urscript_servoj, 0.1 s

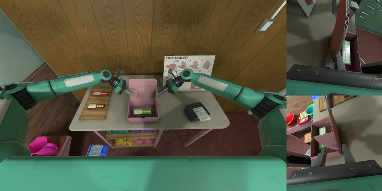R joints 68 47 -80 94 120 -59 -54, 579 -119 998, -14 75 -65, 98 1 -19, 44. L joints 76 44 -93 95 126 -49 -55, 580 77 998, -11 -77 -63, -98 0 17, 7. Torso joints 722. Base. Head 0 50. Camera 133 -1 1509, 64 0 -77, 0 -100 0
servoj([1.1792, 0.8205, -1.3972, 1.6470, 2.0896, -1.0309, -0.9448]) # right
rq_move(154) # right
servoj([1.3272, 0.7661, -1.6176, 1.6593, 2.1971, -0.8518, -0.9649]) # left
rq_move(240) # left
set_torso([0.722])
set_base([0.000, 0.000, 0.0000])
set_head([0.0007, 0.8713])

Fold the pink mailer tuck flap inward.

servoj([1.2670, 0.7888, -1.4103, 1.5918, 2.0457, -1.1289, -0.8990]) # right
servoj([1.3285, 0.7687, -1.6193, 1.6675, 2.1899, -0.8440, -0.9628]) # left
rq_move(255) # left
